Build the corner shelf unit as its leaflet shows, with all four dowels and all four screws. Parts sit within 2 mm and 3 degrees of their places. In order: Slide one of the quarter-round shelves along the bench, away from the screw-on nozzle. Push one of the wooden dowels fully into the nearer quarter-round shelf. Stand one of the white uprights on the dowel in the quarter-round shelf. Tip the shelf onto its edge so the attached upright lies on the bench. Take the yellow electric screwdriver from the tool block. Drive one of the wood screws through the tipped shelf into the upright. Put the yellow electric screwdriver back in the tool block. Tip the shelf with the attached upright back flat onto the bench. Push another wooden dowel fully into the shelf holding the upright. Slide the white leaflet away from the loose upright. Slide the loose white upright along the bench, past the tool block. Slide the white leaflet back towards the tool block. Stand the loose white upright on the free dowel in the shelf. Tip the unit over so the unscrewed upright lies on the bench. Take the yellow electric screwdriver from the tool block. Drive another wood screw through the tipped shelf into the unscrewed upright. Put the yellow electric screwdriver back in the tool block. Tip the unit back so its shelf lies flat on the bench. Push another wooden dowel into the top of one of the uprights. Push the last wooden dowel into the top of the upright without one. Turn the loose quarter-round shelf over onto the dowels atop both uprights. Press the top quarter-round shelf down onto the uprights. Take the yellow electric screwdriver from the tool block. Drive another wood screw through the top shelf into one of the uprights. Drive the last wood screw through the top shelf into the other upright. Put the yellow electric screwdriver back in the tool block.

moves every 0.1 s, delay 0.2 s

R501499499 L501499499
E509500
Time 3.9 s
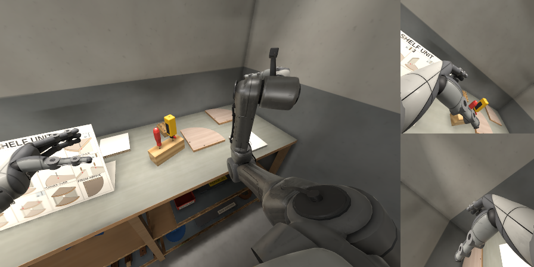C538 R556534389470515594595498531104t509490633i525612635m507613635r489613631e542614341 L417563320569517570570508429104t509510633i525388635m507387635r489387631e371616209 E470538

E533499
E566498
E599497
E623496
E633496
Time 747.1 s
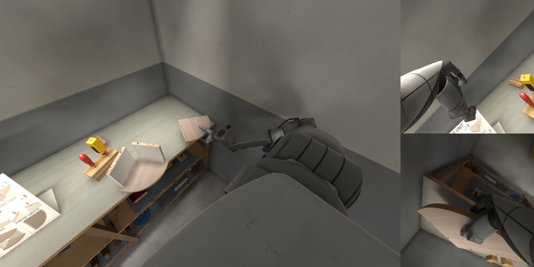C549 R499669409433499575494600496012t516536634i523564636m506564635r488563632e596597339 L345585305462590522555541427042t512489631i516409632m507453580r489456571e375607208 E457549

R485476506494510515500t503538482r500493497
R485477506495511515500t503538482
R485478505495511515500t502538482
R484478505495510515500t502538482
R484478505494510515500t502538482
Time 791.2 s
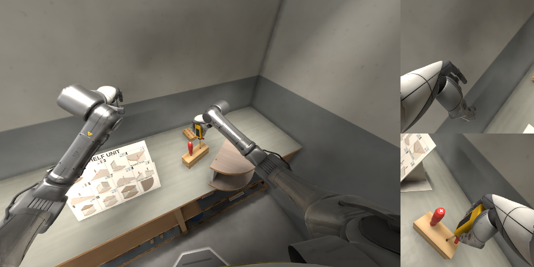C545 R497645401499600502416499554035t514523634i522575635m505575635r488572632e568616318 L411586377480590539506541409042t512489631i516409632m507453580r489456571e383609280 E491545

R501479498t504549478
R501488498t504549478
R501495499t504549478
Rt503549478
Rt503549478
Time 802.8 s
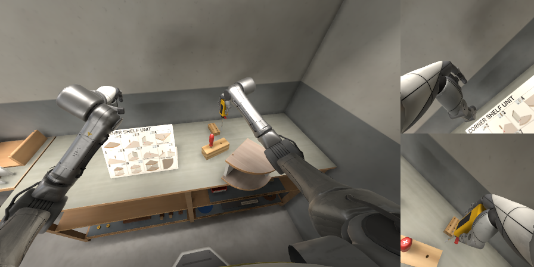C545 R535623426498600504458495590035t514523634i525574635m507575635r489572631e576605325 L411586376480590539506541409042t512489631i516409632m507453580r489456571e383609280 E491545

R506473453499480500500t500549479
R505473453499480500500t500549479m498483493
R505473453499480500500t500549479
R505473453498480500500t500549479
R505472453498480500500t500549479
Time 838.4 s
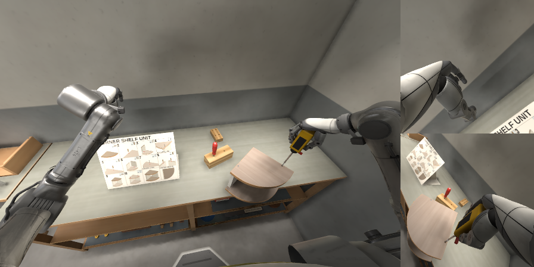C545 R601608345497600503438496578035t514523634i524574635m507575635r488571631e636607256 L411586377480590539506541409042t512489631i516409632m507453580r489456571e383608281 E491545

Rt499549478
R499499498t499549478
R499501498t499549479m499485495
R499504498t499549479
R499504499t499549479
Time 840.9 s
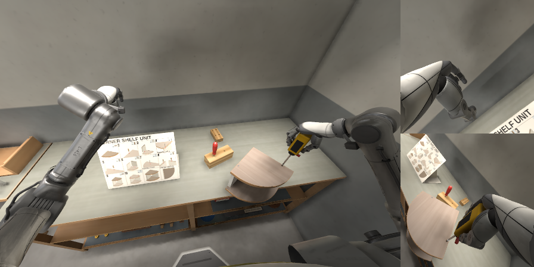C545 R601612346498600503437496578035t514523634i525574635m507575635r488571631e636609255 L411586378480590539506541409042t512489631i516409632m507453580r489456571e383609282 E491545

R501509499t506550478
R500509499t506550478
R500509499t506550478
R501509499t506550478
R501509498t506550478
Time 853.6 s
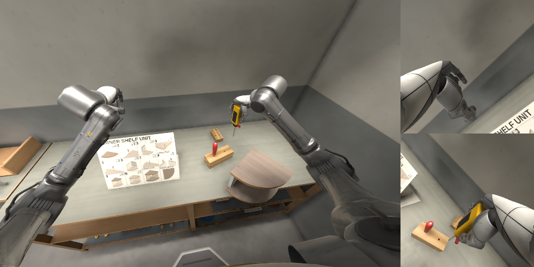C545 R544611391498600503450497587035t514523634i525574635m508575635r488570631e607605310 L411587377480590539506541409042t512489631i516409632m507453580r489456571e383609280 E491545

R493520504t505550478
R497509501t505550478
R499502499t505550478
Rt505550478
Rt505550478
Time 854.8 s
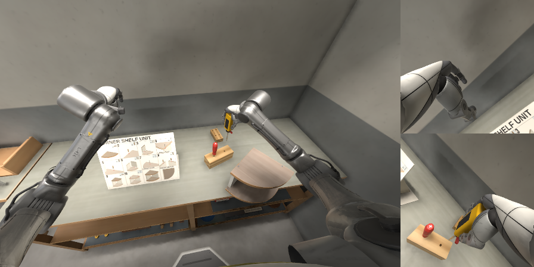C545 R538625395497600504451495587035t514523634i525574635m508575635r488569631e602612308 L411587377480590539506541409042t512489631i516409632m507453580r489456571e383609280 E491545

Rt504550478
R500500498t504550478
R501506497t504550478
R501516496t504550478
R501526497t504550478
R500533498t504550478
R500535499500500499500t504550478
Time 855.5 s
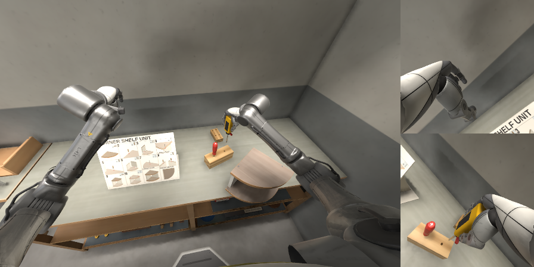C545 R539630394497600504451496587035t514523634i525574635m508575635r488569631e602613306 L411587377480590539506541409042t512489631i516409632m507453580r489456571e383609280 E491545

R500530499t504550478
R500521498t504550478
R500512498t504550478
Rt504550478
Rt504550478
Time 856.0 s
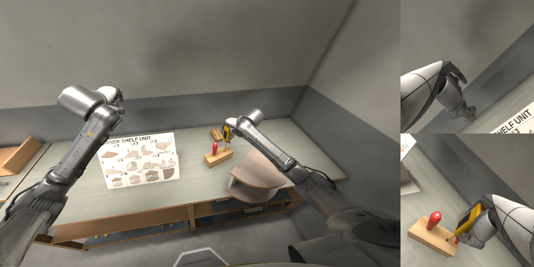C545 R539647394498600503451496587035t514523634i525574635m508575635r488569631e600620300 L411587377480590539506541409042t512489631i516409632m507453580r489456571e383609280 E491545

Rt504550478
R500498499t504550478
R500499499t504550478
R500501500500501501500t504550478
R500503500500502501500t504550478
R500504500t504550478
R500504499t504550478
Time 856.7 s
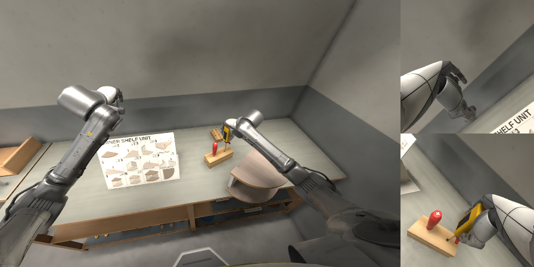C545 R539647395497600503451496587035t514523634i525574635m508575635r488569631e600620300 L411587377480590539506541409042t512489631i516409632m507453580r489456571e383609280 E491545

R499504499t504549478
R499503499t504549478
R500502499t504550478
Rt503550478
R500499498t503549478
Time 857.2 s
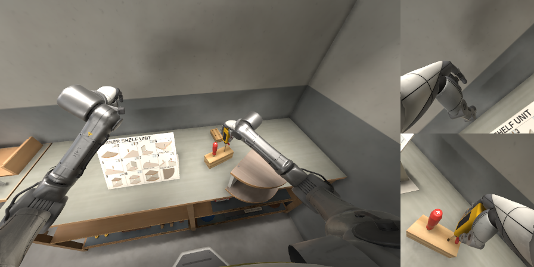C545 R539651395497600503452496588035t514523634i525574635m508575635r488569631e599621299 L411587377480590539506541409042t512489631i516409632m507453580r489456571e383609280 E491545

Rt503549478
Rt503550478
R500501499t503550478
R500508499t503550478
R500516499t503549478
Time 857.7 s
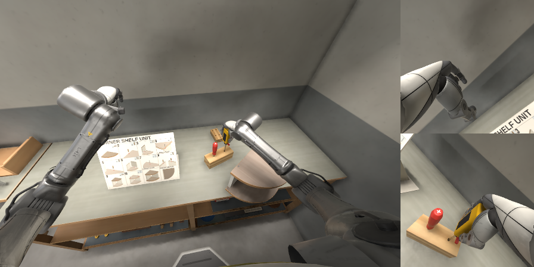C545 R539651395497600503452496588035t514523634i525574635m508575635r488569631e599622299 L411587377480590539506541409042t512489631i516409632m507453580r489456571e383609280 E491545

R500526498t503549478
R501536498t506550478
R501529502t506550478
R501516500t506550478
R501505497t506550478
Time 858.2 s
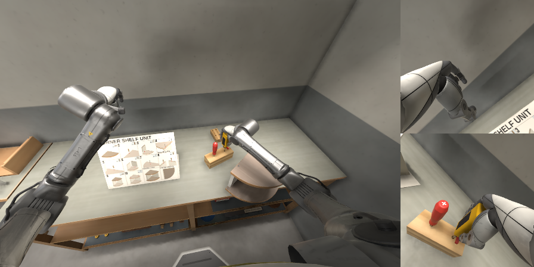C545 R539662395497600503452496588035t514523634i525574635m508575635r488569631e597624297 L411587377480590539506541409042t512489631i516409632m507453580r489456571e383609280 E491545

Rt506550478r501493498
Rt506550478
Rt506550478
Rt506550478
R500499499t505544483i498475491m499486495
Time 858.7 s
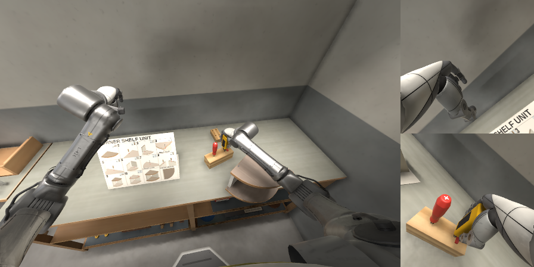C545 R539665395497600504452496588035t514523634i525574635m508575635r487569631e597625296 L411586377480590539506541409042t512489631i516409632m507453580r489456571e383609280 E491545

Rt502519495i499489497m499494498r501497499
Rt500499500i499500500m500500501r500501500
Ri499501500m500501500
Ri499501500r500501500
Rt500501500i500501500m500501500r500501500
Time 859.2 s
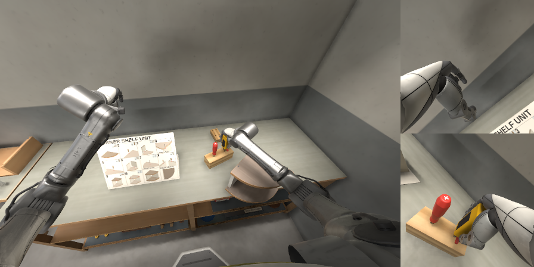C545 R539665395497600504452495588038t514521634i525575636m508576636r487570632e596626296 L411587377480590539506541409042t512489631i516409632m507453580r489456571e383609280 E491545

Rt500499500i500502500m500502500r500503500
Rt499495500i500506500m500506500r500508500
Rt499493499i500509499m499510499r501510499
Rt499493500i500510500m499510500r501515499
Rt499494500i500510500m499510500r501514500
Rt499493500i500510500m499510500r501513500
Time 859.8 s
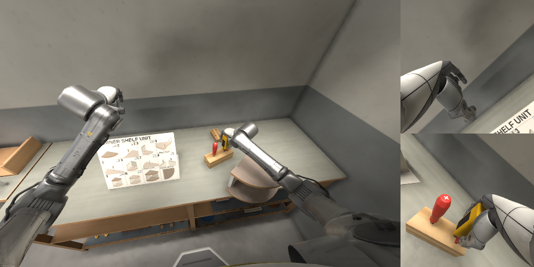C545 R539665395497600504452496588050t513517634i525582635m508583635r487578631e596626296 L411587377480590539506541409042t512489631i516409632m507453580r489456571e383609280 E491545

Rt499495500m500506500
Ri500503500
Rm500499500
Rm500499500
hold
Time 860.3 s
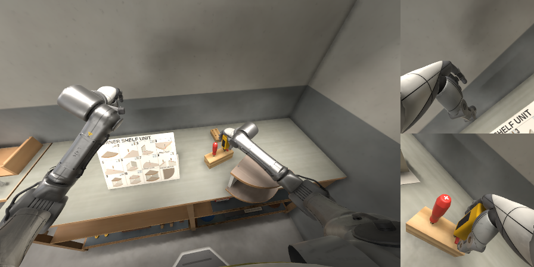C545 R539665395497600503452496588071t512507634i525594635m507594635r489595631e596625296 L411587377480590539506541409042t512489631i516409632m507453580r489456571e383609280 E491545

hold
R500490499
R500480499
R500468499
R500460498
R500454498
R501453498500501501500
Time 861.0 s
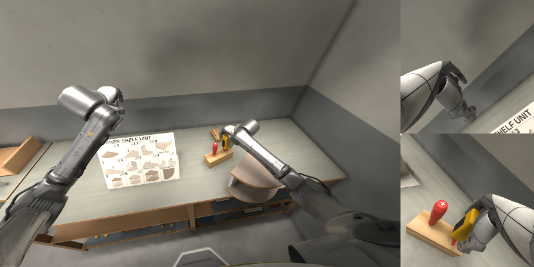C545 R539656395497600504452495588071t512507634i525594635m507594635r489595631e599622298 L411587377480590539506541409042t512489631i516409632m507453580r489456571e383609280 E491545

R507455498504503502500
R514461496507505504500
R520468493511507505500e511507483
R525474491513508505500e510513474
R528475490514509505500e510513471
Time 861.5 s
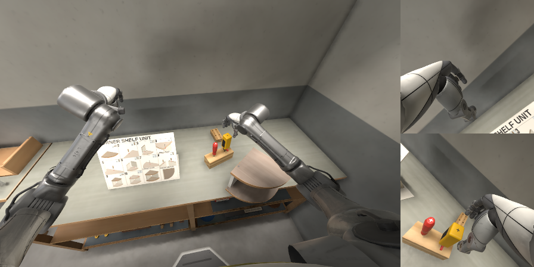C545 R542635395494599509456489589071t512507634i525594635m507594635r489595631e603618300 L411587377480590539506541409042t512489631i516409632m507453580r489456571e383609280 E491545

R530474489515510504500
R531474487514510503500
R530476486513509503500
R524481489511507502500
R517486492507505501500
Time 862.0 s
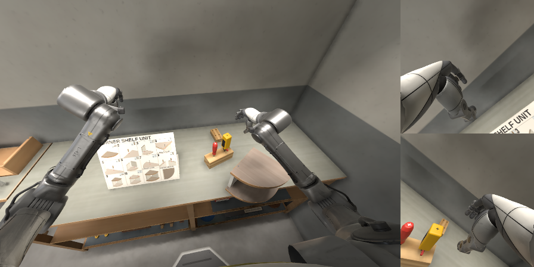C545 R556620391490593535473463589071t512507634i525594635m507594635r489595631e609624285 L411586377480590539506541409042t512489631i516409632m507453580r489456571e383609281 E491545

R509493495503503500500
hold
hold
hold
hold
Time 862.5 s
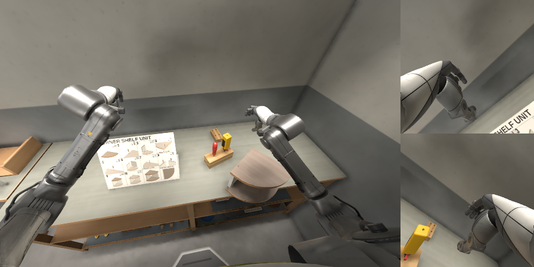C545 R564614388491588546481453586071t512507634i525594635m507594635r489595631e610627277 L411586377480590539506541409042t512489631i516409632m507453580r489456571e383609281 E491545

hold
hold
hold
hold
hold
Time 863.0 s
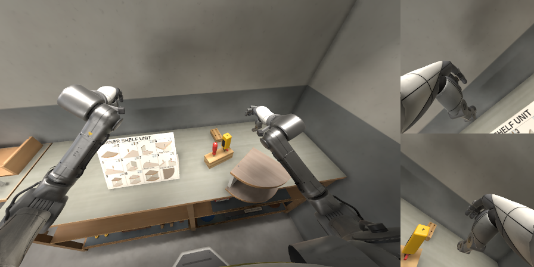C545 R564614388491588546481453586071t512507634i525594635m507594635r489595631e610627277 L411586377480590539506541409042t512489631i516409632m507453580r489456571e383609281 E491545

hold
hold
hold
hold
hold
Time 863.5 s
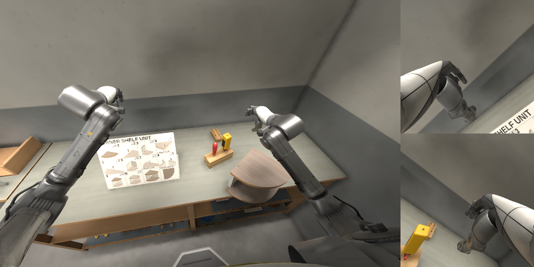C545 R564614388491588546481453586071t512507634i525594635m507594635r489595631e610627277 L411586377480590539506541409042t512489631i516409632m507453580r489456571e383609281 E491545

done
